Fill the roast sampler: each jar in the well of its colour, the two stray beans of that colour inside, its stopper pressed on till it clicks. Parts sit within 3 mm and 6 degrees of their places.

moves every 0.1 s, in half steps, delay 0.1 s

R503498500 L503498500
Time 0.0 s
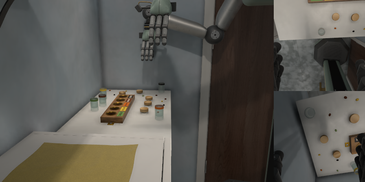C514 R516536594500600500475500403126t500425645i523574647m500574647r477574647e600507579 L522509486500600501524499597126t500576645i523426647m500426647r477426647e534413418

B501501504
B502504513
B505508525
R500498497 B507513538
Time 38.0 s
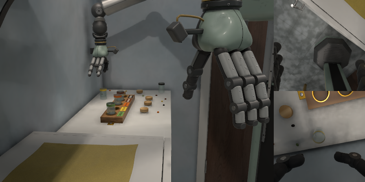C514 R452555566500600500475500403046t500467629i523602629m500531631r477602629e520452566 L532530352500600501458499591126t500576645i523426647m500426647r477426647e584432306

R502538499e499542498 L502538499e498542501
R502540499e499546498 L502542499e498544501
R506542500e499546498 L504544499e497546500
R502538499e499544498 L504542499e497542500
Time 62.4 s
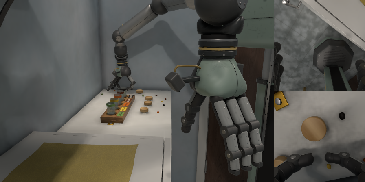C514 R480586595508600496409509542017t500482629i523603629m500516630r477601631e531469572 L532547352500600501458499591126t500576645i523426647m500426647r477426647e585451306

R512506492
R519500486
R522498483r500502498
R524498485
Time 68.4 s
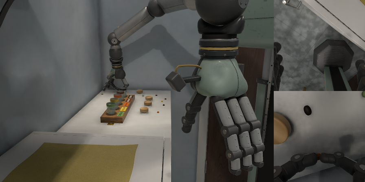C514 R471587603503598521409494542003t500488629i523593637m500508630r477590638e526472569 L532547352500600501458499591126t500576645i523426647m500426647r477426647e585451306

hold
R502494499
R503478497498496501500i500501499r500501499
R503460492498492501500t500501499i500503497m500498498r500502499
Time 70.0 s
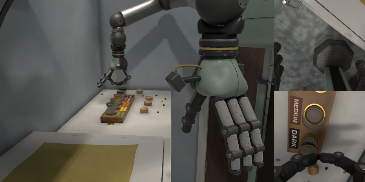C514 R474567550496600506402498482003t500488629i523597634m500508630r477598633e537464574 L532547352500600501458499591126t500576645i523426647m500426647r477426647e584451306

R507498398493468495500
R506502407493472495500
R507512435495480497500
R507518462496488498500
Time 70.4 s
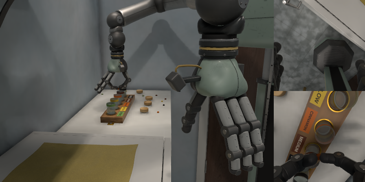C514 R476567528499600501409500459003t500488629i523597634m500508630r477599633e529467571 L532547352500600501458499591126t500576645i523426647m500426647r477426647e584451306

R504512486499494498500
R502504496
hold
R503498500
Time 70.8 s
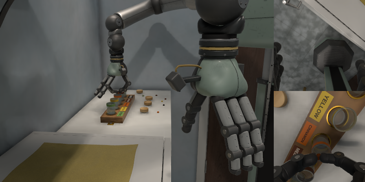C514 R476570523500600500411500454003t500488629i523597634m500508630r477599633e525469569 L532547352500600501458499591126t500576645i523426647m500426647r477426647e584451306

hold
R503500500i500501499m500499500
Rt500499500i500501500m500501500
R502500499
Rt500498500m500502500
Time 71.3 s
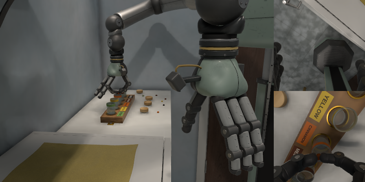C514 R476570523500600500411500454003t500488629i523596635m500508630r477599633e525469569 L532547352500600501458499591126t500576645i523426647m500426647r477426647e584451306

Rt500496500i500503497m500506500r500502498
R503496503t500494500i500505496m500507500r500503497
R501488513500496500500t500496500i500505496m500506500r500503497
R497480530500488503500
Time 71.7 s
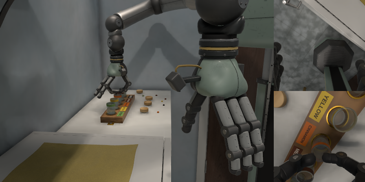C514 R476570523500600500411500454011t500484629i523599632m500513630r477600631e525469569 L532547352500600501458499591126t500576645i523426647m500426647r477426647e584451306

R492482560500478503500r500502499
R487490588498470501500i500501499
R483500605498466501500
R480504611497464503500e527492513
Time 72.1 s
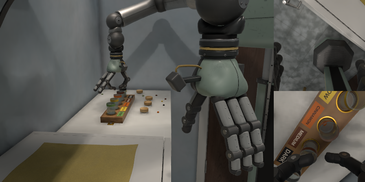C514 R474568536499600499419499441017t500482629i523602630m500516630r477603629e531466572 L532547352500600501458499591126t500576645i523426647m500426647r477426647e584451306

R481506609498464501500e518498508
R483508608500464503500e507504505
R483516608500464503500
R482524604498464504500
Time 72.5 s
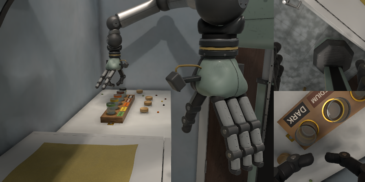C514 R470570560499600498438497422017t500482629i523602629m500516630r477603629e536465574 L532547352500600501458499591126t500576645i523426647m500426647r477426647e585451306

R486538600498464501500
R486546584498466501500
R491550556500472503500
R497542527501482502500
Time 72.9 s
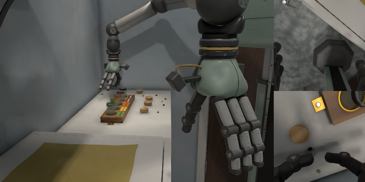C514 R466578581499600495461495408017t500482629i523602629m500516630r477603629e530468571 L532547352500600501458499591126t500576645i523426647m500426647r477426647e585451306

R501522507501492502500
hold
hold
hold
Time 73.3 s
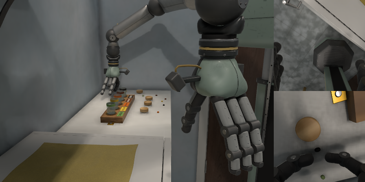C514 R465584585498600495469494405017t500482629i523602629m500516630r477603629e527470570 L532547352500600501458499591126t500576645i523426647m500426647r477426647e585451306

hold
hold
hold
R502498496
hold
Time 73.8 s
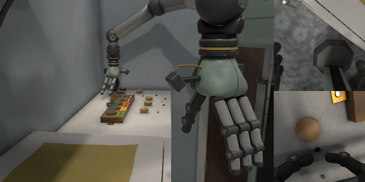C514 R465584585498600495468495405017t500482629i523602629m500516630r477603629e527470570 L532547352500600501458499591126t500576645i523426647m500426647r477426647e585451306

R502498499
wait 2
R504506502500494500500t500498500m500502500
R505514503500490500500
R504518502500490500500
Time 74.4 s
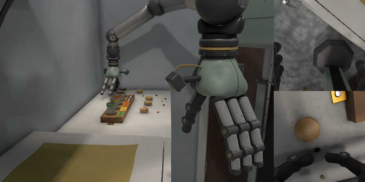C514 R465585585498600495470495405017t500482629i523602629m500517630r477603629e526471570 L532547352500600501458499591126t500576645i523426647m500426647r477426647e585451306

R503518500500490500500
R503514500
R502508499
hold
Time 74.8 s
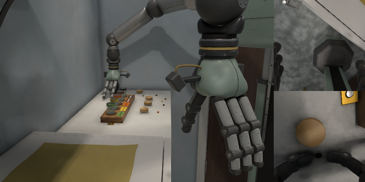C514 R465589585499600495476494403020t500480629i523602629m500518631r477603629e525473568 L532547352500600501458499591126t500576645i523426647m500426647r477426647e585451306

hold
Rt500502501m500498500
Rt500505501m500495500
hold
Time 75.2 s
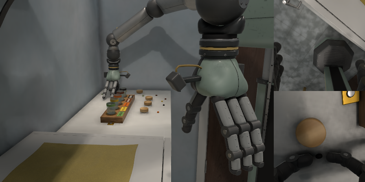C514 R465589585499600495476495403018t500481628i523602629m500517631r477603629e524473568 L532547352500600501458499591126t500576645i523426647m500426647r477426647e584451306

Rm500495500
Rt500503501m500496500
hold
Rt500499500m500498499
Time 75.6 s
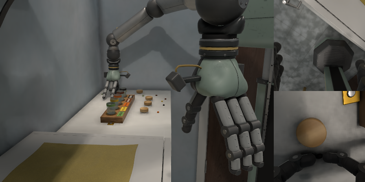C514 R465589585499600495476495403009t500485628i523602629m500512631r477603629e524473568 L532547352500600501458499591126t500576645i523426647m500426647r477426647e584451306

Rt500501499i500496504m500495497r500496503
Ri500494505r500494505
Ri500494505r500494505
Rt500502500i500494505r500494505
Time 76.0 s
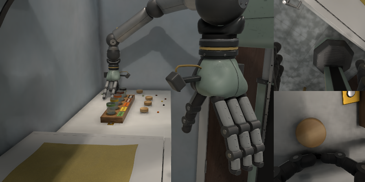C514 R465589585499600495476495403006t500486628i523598633m500509629r477598633e524473568 L532547352500600501458499591126t500576645i523426647m500426647r477426647e584451306

Ri500494505m500496499r500494505
Ri500493505r500493505
R503500500i500496503r500495504
hold
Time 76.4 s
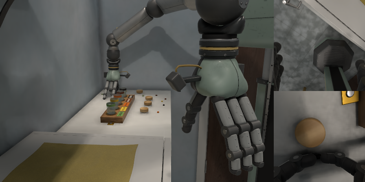C514 R465589585498600495476494403005t500486628i523594637m500509630r477594637e524473568 L532547352500600501458499591126t500576645i523426647m500426647r477426647e585451306

R504500502
R503496500i500499501m500498499r500499501
R503490500
R503482500t500501500i500501499r500501499
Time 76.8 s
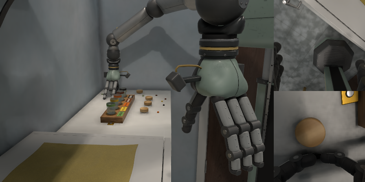C514 R465589585498600494476494403005t500486628i523593637m500509630r477593637e524473568 L532547352500600501458499591126t500576645i523426647m500426647r477426647e584451306

R504476499r500502498
R503466497503508500500i500503498r500503497
R505458493502518499500i500504497m500499499
R508448485502528499500r500506496
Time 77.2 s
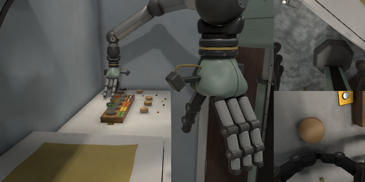C514 R465584585499600495474495404005t500486628i523591638m500509630r477590639e527471570 L532547352500600501458499591126t500576645i523426647m500426647r477426647e585451306

R513444475502534499500t500502499i500503497m500498499
R519446464503536500500
R523454453503536500500i500503497r500504497
R526466445502538499500
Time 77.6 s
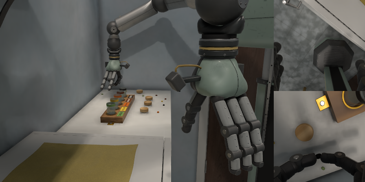C514 R467573580498600497452497412005t500486628i523592638m500509630r477594637e534465573 L532547352500600501458499591126t500576645i523426647m500426647r477426647e585451306

R527474442500538497500i500505496
R529482442500538497500
R530488440502538499500e515502505
R531492438502538499500e515506505
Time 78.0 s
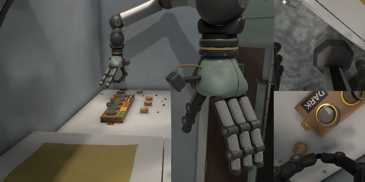C514 R473568568499600499429498429005t500486628i523592638m500509630r477596635e540462575 L532547352500600501458499591126t500576645i523426647m500426647r477426647e584451306

R528498441500534500500
R521510457500528497500
R515520474500520497500
R508516488499510498500
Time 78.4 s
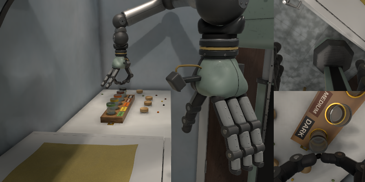C514 R478568557499600500414500450005t500486628i523593637m500509630r477597634e542463576 L532547352500600501458499591126t500576645i523426647m500426647r477426647e585451306

hold
hold
hold
R502500499i500503497m500498500
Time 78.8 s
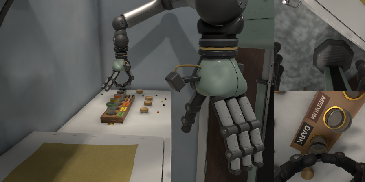C514 R479570555500600500411500454005t500486628i523593637m500509630r477597634e541463576 L532547352500600501458499591126t500576645i523426647m500426647r477426647e585451306

R502502499t500501500i500501499m500499500
Rt500499500i500501500m500501500
hold
Rt500498500m500501499
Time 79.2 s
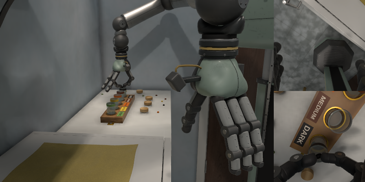C514 R479571555500600500411500453006t500486628i523592638m500510631r477597634e541464576 L532547352500600501458499591126t500576645i523426647m500426647r477426647e585451306

R503496500501502502500t500496500i500505497m500505500r500502498
R504486507501504502500t500496500i500507495m500506500r500504497
R501478520503506503500i500507494r500504496
R503484546504512505500i500505495
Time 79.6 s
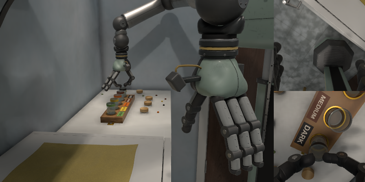C514 R479570556500600500411500455013t500483628i523596635m500514630r477597634e542463576 L532547352500600501458499591126t500576645i523426647m500426647r477426647e585451306

R505492573507518505500i500504496
R505498588508520506500r500507494
R506502595508522506500t500500501
R505508594508524506500
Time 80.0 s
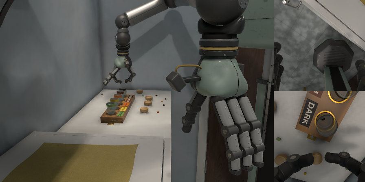C514 R479568570497600505406498465016t500482628i523602630m500516630r477598634e546461577 L532547352500600501458499591126t500576645i523426647m500426647r477426647e585451306

R505512594511524506500r500502498e504504502
R505518594511524506500e501510502
R504526590511524506500
R505540578510522505500
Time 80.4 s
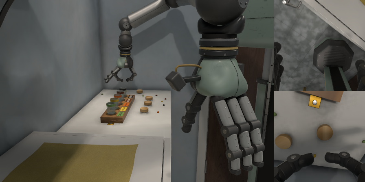C514 R480571591494599512402496483017t500482629i523602629m500516630r477603629e548461577 L532547352500600501458499591126t500576645i523426647m500426647r477426647e584451306

R503548561510520505500
R503546537508516503500
R503536516507510502500
R503518503
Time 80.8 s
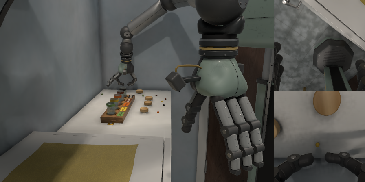C514 R480581605494598519400494498016t500482629i523602629m500516630r477603629e542464576 L532547352500600501458499591126t500576645i523426647m500426647r477426647e584451306

R503504500501502502500
hold
hold
R502512499500510500500
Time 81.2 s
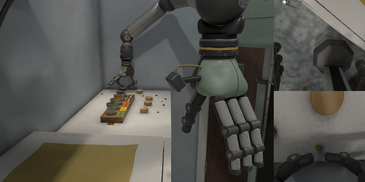C514 R480584606494598521400494500016t500482629i523602629m500516630r477603629e541465576 L532547352500600501458499591126t500576645i523426647m500426647r477426647e585451306

R500528497500520500500
R500526497500516500500
R503516497
hold
